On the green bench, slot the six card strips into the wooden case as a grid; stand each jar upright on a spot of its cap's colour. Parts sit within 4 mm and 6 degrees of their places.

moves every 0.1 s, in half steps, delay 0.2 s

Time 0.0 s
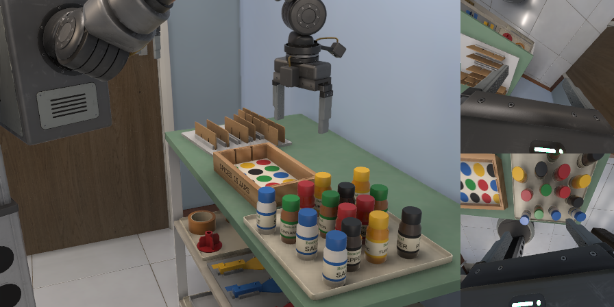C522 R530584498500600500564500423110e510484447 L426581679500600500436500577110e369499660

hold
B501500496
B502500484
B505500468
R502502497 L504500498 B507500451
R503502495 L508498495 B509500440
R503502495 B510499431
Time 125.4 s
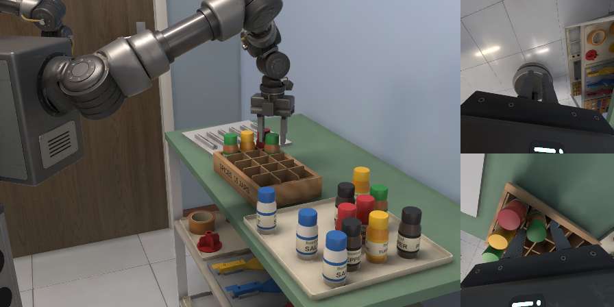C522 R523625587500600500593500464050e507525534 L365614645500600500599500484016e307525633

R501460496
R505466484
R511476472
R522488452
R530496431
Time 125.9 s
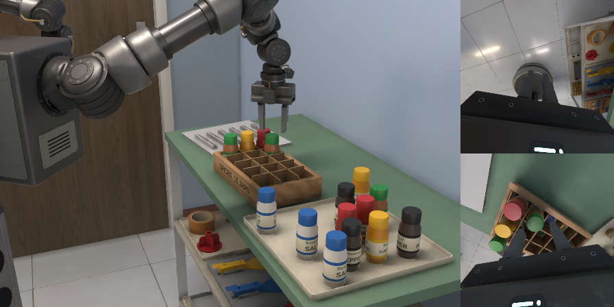C522 R523616586500600500593500464050e506520531 L364614645500600500599500484016e307525633

R538500412
R544500400
R547498392
R548498390
R548500390
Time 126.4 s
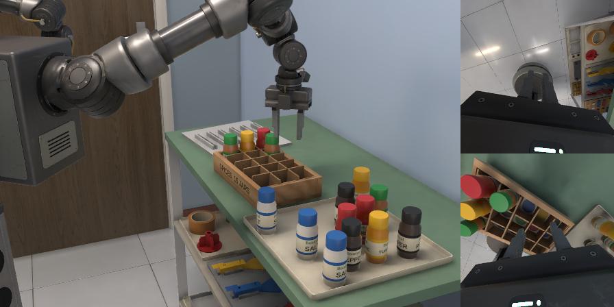C522 R531615568500600500593500464050e510521514 L365614645500600500599500484016e307525633

R548500390
R549500389
R548500390e493504431
R547500392e487494439
R547498392e486494445
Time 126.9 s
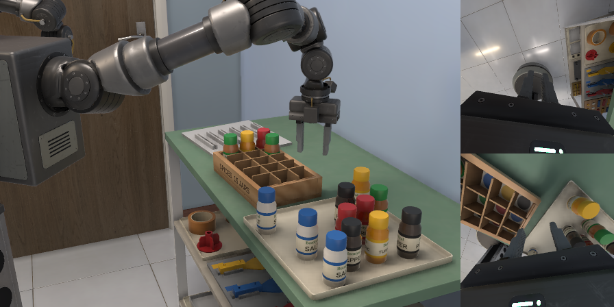C522 R544615537500600501594501465050e513526489 L365614645500600500599500484016e307525633

R542502403
R538504415
R530508436
R519510455
R511512476
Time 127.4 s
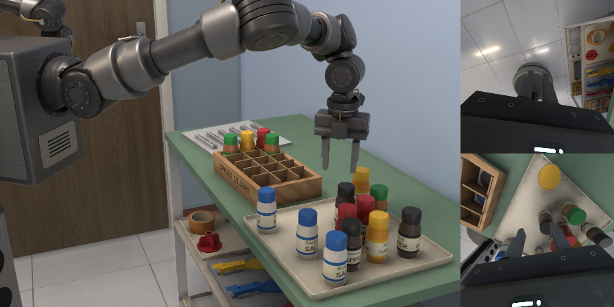C522 R555616513500600501593501465050e510526475 L365614645500600500599500484016e307525633

R505508489
R502506497
hold
hold
hold
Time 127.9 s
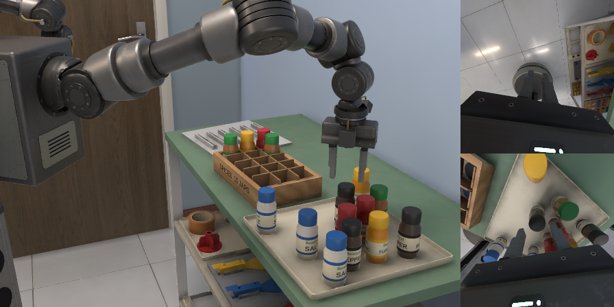C522 R557619508500600500593500464050e510528473 L365614645500600500599500484016e307525633

hold
R498502499
R500506500
R500516500
R500526500
R499532502
R501534503
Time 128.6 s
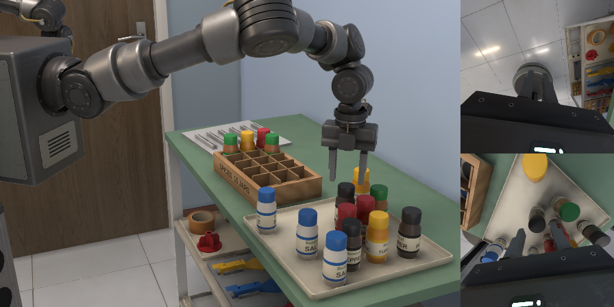C522 R557620508500600500593500464050e510529473 L364614645500600500599500484016e307525633

R502528501
R500520500
R500508500
hold
hold
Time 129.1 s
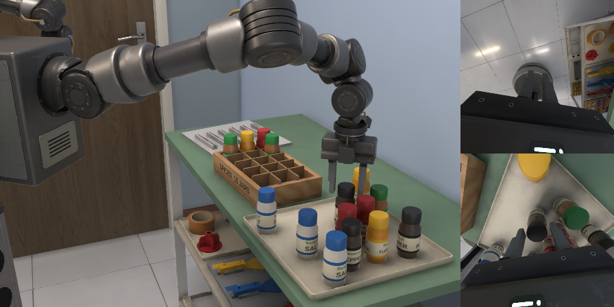C522 R557628508500600500593500464050e512533473 L365614645500600500599500484016e307525633

R500500500500500500483
hold
hold
hold
hold
hold
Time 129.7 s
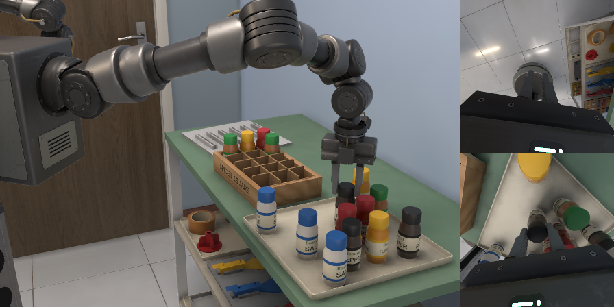C522 R558628509500600500593500464036e512534473 L365614645500600500599500484016e307525633

R498496499500500500495
R498490499
R499476502
R498462503
R495450508
R488444518
R477444535
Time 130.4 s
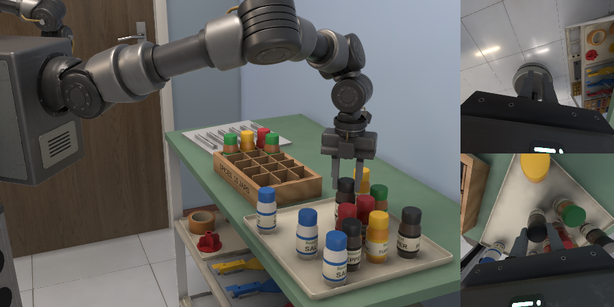C522 R557624509500600500593500464036e511531473 L365614645500600500599500484016e307525633

R465452554
R453462572
R444470585
R441474595e501476546
R438474598e498472554
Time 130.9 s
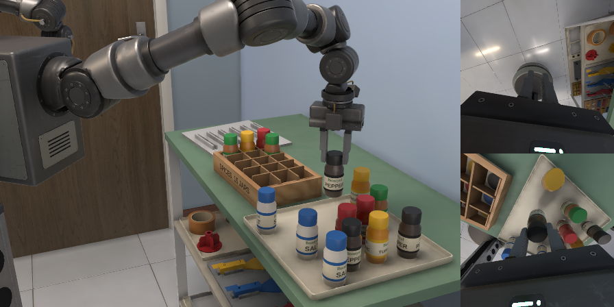C522 R551611519500600500593499464036e509524476 L365614645500600500599500484016e307525633

R436474599e496470562
R435474601
R436474602
R437476600
R436476602
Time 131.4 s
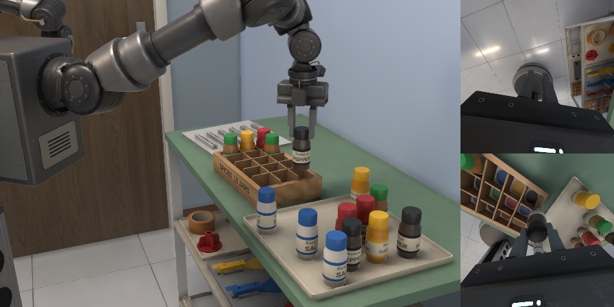C522 R535605544500600499593499464036e509517491 L365614645500600500599500484016e307525633

R437476600
R439476597
R445478588
R455486573
R466494556
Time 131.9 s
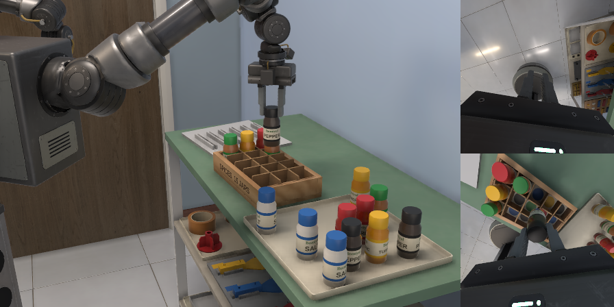C522 R519599569500600499593500464036e504509511 L365614645500600500599500484016e307525633

R477500535
R487502520
R495502508
R498502503
hold
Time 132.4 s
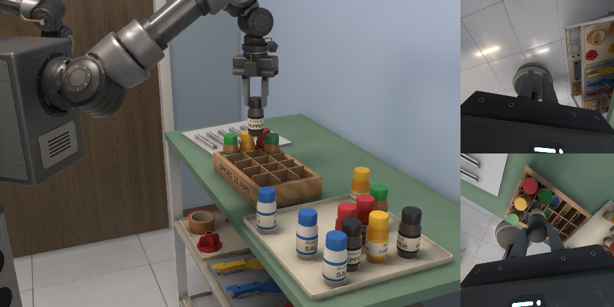C522 R511597582500600500593500464036e500507523 L364614645500600500599500484016e307525633

hold
hold
R501504498
R501512498
R500530500
R500546500
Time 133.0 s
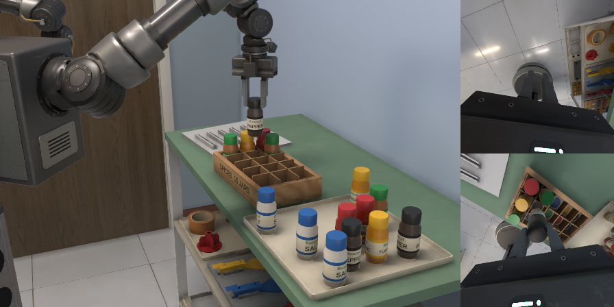C522 R510598582500600500593500464036e500507523 L364614645500600500599500484016e307525633

R500562500
R500570500
R500566500
R500558500
R500550500
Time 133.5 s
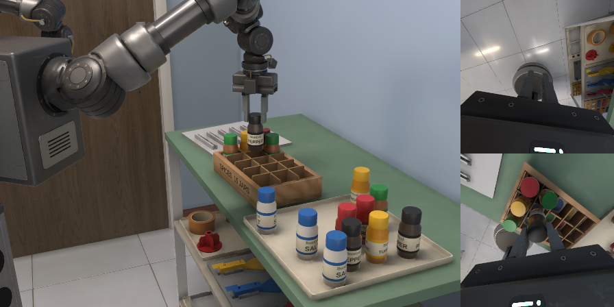C522 R511610582500600500593500464036e504513526 L365614645500600500599500484016e307525633

R498544499
R498536499
R500526500
R500516500
R500510500
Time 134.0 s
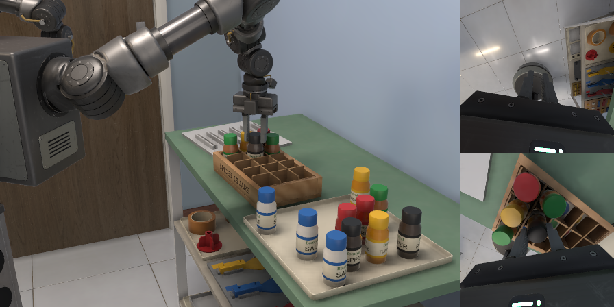C522 R511623582500600500593500464036e507520529 L365614645500600500599500484016e307525633

hold
hold
hold
R500504500500500500514
hold
hold
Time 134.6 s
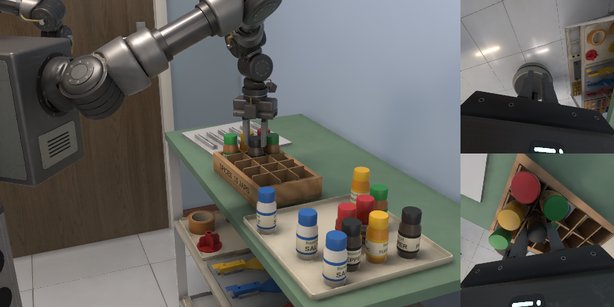C522 R511625583500600500593500464036e507522530 L364614645500600500599500484016e307525633

hold
hold
hold
hold
R500496500
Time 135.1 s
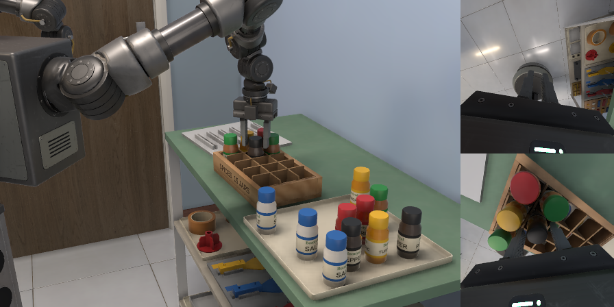C522 R511626583500600500593500464050e507522530 L365614645500600500599500484016e307525633

R500492500
R499480497
R499470497
R499462497
R499460497
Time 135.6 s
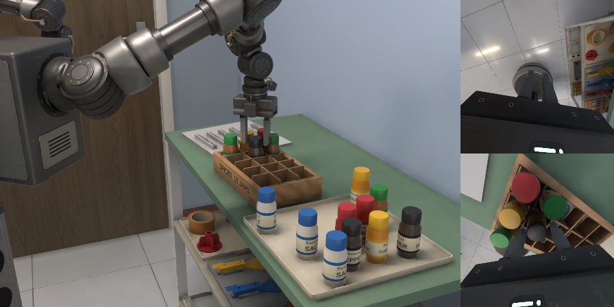C522 R511623582500600500593500464050e507521529 L365614645500600500599500484016e307525633

R500466486
R500476471
R503488447
R503496426
R506498403
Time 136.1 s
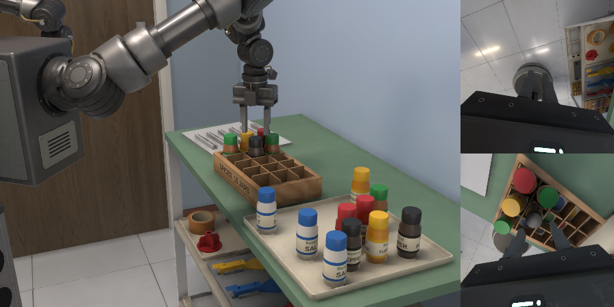C522 R511615578500600500593500464050e506516524 L364614645500600500599500484016e307525633

R504498391
R505500382
R505500379
R505500382e501532377
R504500383e481502390
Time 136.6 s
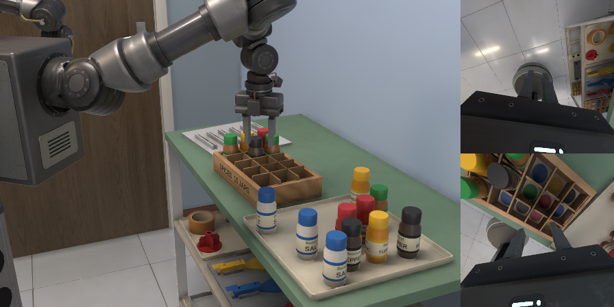C522 R512615552500600501593500464050e511520499 L364614645500600500599500484016e307525633

R504500383e463476399
R504498381e452470402
R503500385
R503504392
R504508414
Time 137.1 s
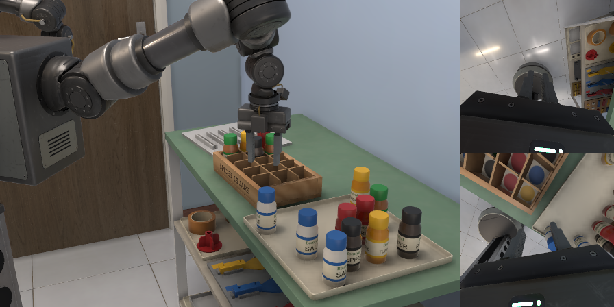C522 R513615526500600501594500465050e505520470 L364614645500600500599500484016e307525633

R503510433
R501512458
R501510477
R501508491
R501506498
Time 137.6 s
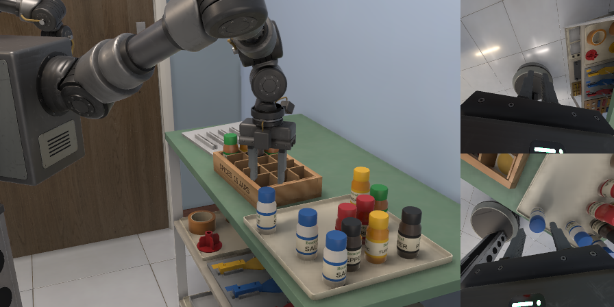C522 R514617506500600500593500464050e496517455 L364614645500600500599500484016e307525633

hold
hold
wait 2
R498502499
R497512501
R497520501
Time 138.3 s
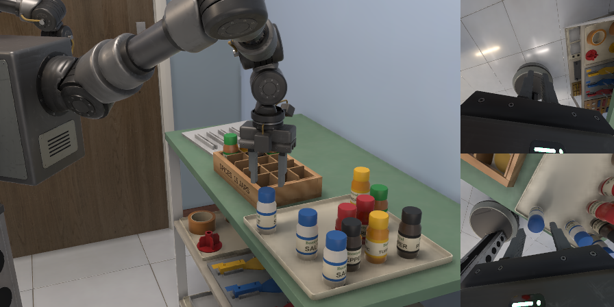C522 R514619504500600500593500464050e496518454 L364614645500600500599500484016e307525633

R497530501
R497534501
R498532499
R498526499
hold
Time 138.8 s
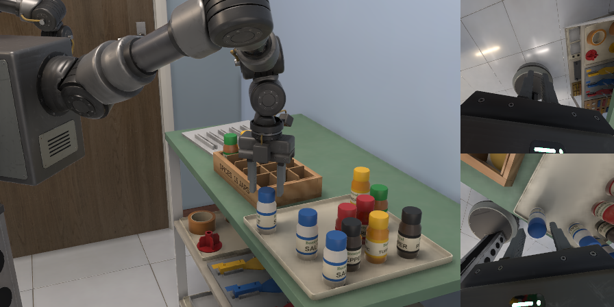C522 R513625505500600500593500464050e498521455 L365614645500600500599500484016e307525633

hold
hold
R500500500500500500483
hold
hold
hold
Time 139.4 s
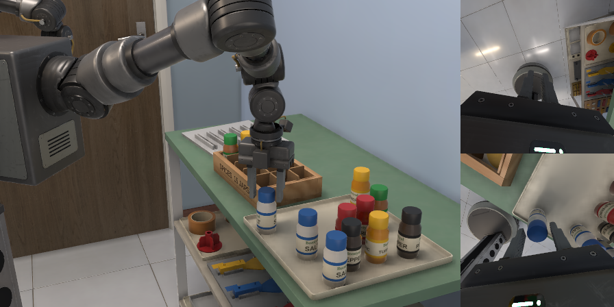C522 R513628504500600500593500464050e500523455 L364614645500600500599500484016e307525633

hold
hold
R498500499500500500495
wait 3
R500496500
R500492500
R500478500
R499462502
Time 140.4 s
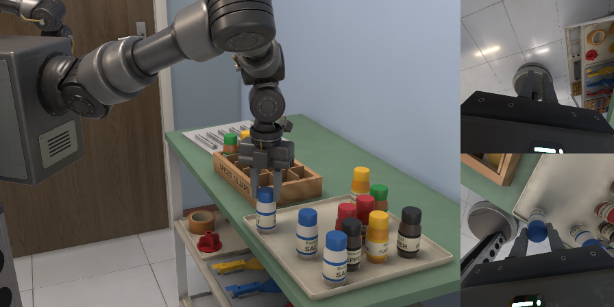C522 R513627504500600500593500464036e499523455 L365614645500600500599500484016e307525633

R498448511
R495442523
R492444542
R487450561
R484460583
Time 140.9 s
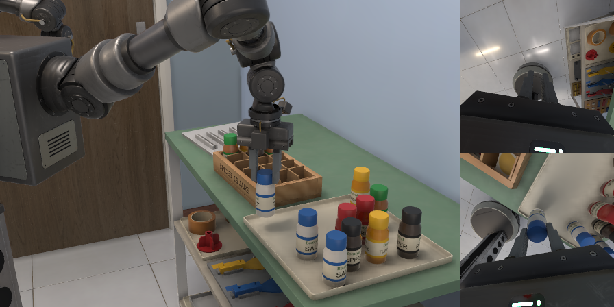C522 R512618506500600500593500464036e496518455 L364614645500600500599500484016e307525633

R481466600
R480470608e531488592
R478470615e522474602
R477470616e508464608
R477468616
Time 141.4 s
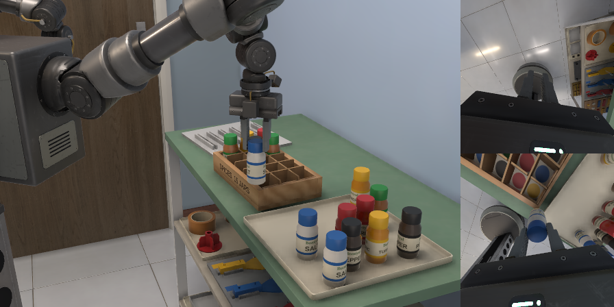C522 R508607530500600499593500464036e502514471 L365614645500600500599500484016e307525633

R479468617
R479468617
R477472612
R479476601e482482591
R484482583e493500569
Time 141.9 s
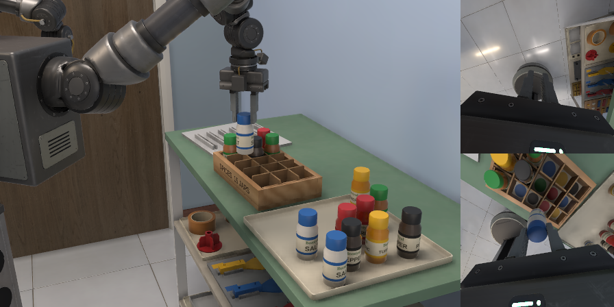C522 R503600557500600499593500464036e501504500 L365614645500600500599500484016e307525633

R490490563e502512552
R494498539e505516532
R497502522e507514519
hold
R501500503
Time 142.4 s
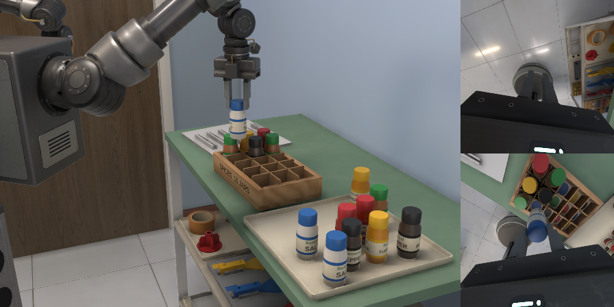C522 R499597576500600500593500464036e499504517 L365614645500600500599500484016e307525633

hold
hold
R498500499
hold
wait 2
R500504500
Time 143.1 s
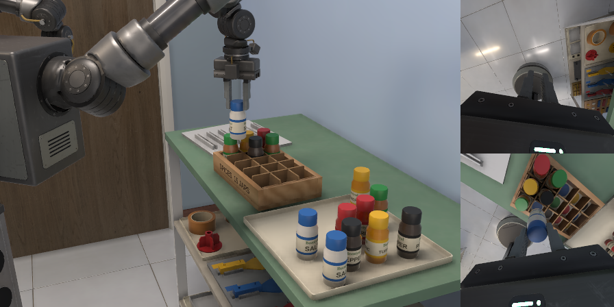C522 R499598577500600500593500464036e500505518 L365614645500600500599500484016e307525633

R500512500
R500530500
R501546498
R501562498
R500568500
R498566499
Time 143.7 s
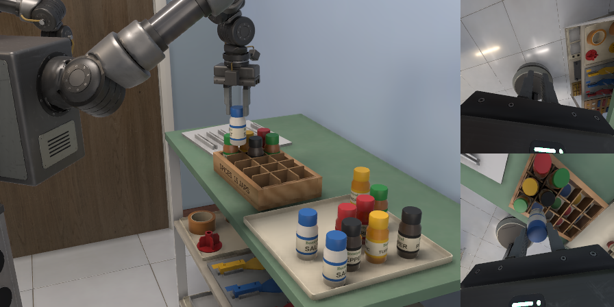C522 R499603577500600500593500464036e502508520 L364614645500600500599500484016e307525633

R498558499
R498550499
R500544500
R500536500
R500526500
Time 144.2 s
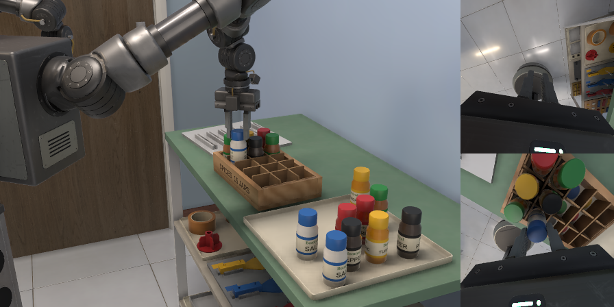C522 R499618577500600500593500464036e506516525 L365614645500600500599500484016e307525633

R500516500
R500510500
hold
hold
hold
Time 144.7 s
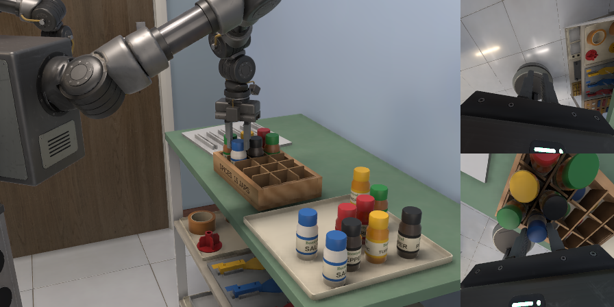C522 R499625577500600500593500464036e507520527 L364614645500600500599500484016e307525633

R500506500500500500514
hold
hold
R500504500
hold
hold
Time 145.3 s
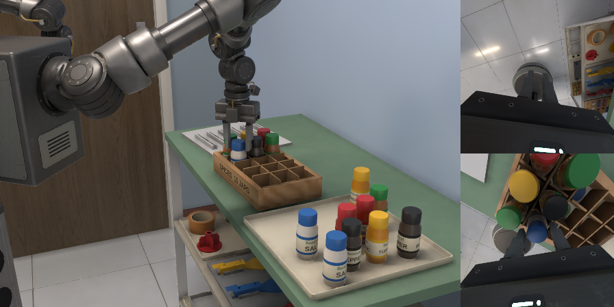C522 R499626577500600500593500464050e507520527 L364614645500600500599500484016e307525633

hold
hold
hold
R500496500
R500490500
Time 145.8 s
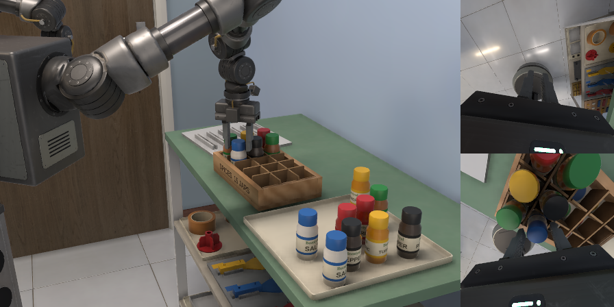C522 R499626577500600500593500464050e507520527 L364614645500600500599500484016e307525633

R498480499
R498470499
R499462497
R501460496
R504466486
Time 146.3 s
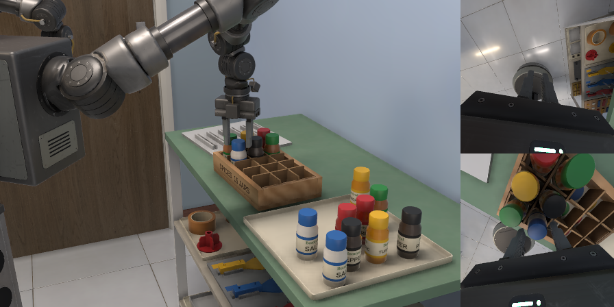C522 R499622577500600500593500464050e506518526 L365614645500600500599500484016e307525633

R510476473
R517488449
R524496427
R531500408
R536500397
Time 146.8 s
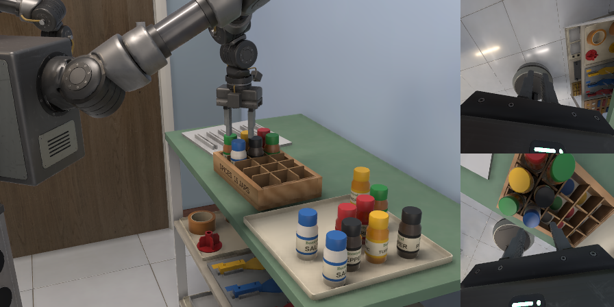C522 R501615571500600500593500464050e507514517 L364614645500600500599500484016e307525633

R537500388
R536500385e509542377
R536500385e489516385
R538498386e471492395
R538498384e460484400
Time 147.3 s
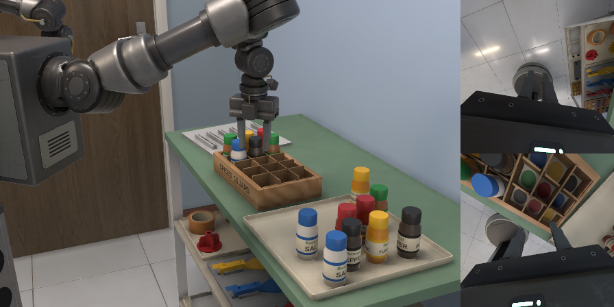C522 R509615545500600501593500464050e512523488 L365614645500600500599500484016e307525633

R538498384
R540498380
R540500383
R539500382
R538498386
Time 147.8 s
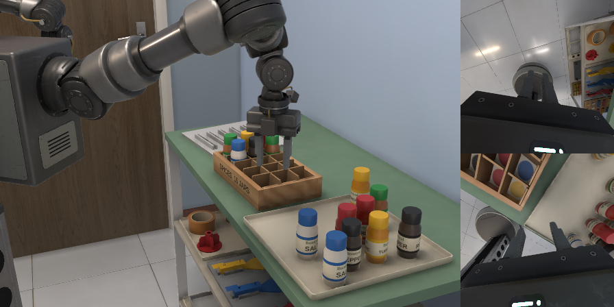C522 R519615517500600501594501465050e502520462 L364614645500600500599500484016e307525633

R535498391
R534502400
R526506419
R522510438
R512512463
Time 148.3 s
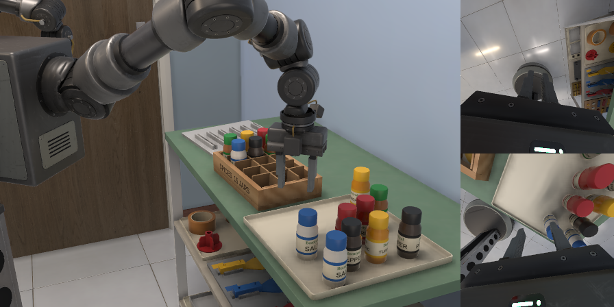C522 R527615491500600500593500464050e490516449 L364614645500600500599500484016e307525633

R506512480
R503508492
R501506498
R500502500
hold
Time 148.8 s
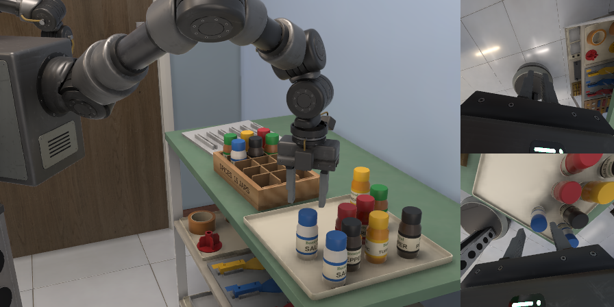C522 R531618479500600500593500464050e488517446 L365614645500600500599500484016e307525633

hold
R500500500
R500504500
R501512498
R501520498
R502530497
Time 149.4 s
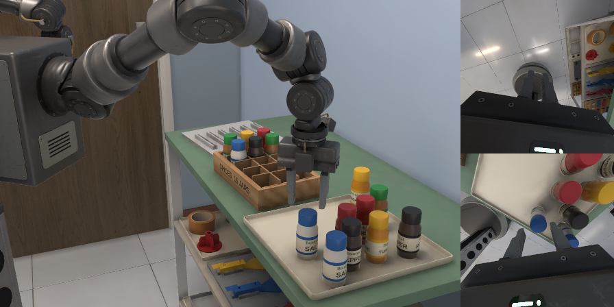C522 R531619479500600500593500464050e489517446 L364614645500600500599500484016e307525633

R502536497
R499532497
R499524497
R499512497
hold
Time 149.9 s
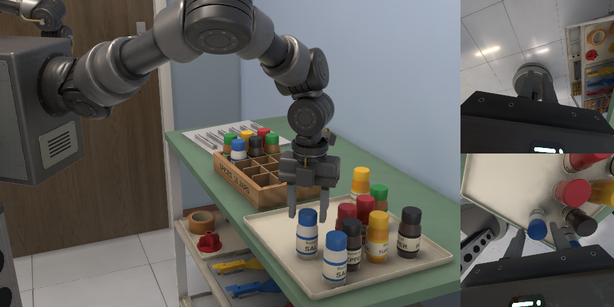C522 R532627478500600500593500464050e491521446 L365614645500600500599500484016e307525633

hold
R499500502500500500482
hold
hold
hold
hold
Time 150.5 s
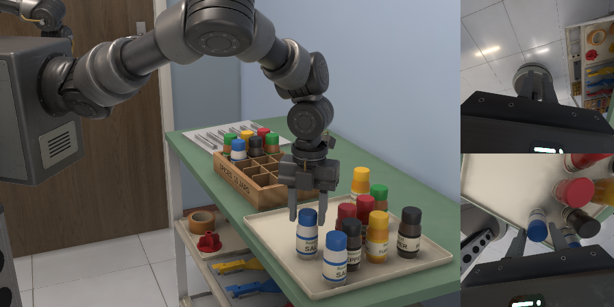C522 R532628478500600500593500464039e492522446 L365614645500600500599500484016e307525633

hold
R500498500500500500495
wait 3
R500496500
R500490500
R500478500
R499464502
R499448509
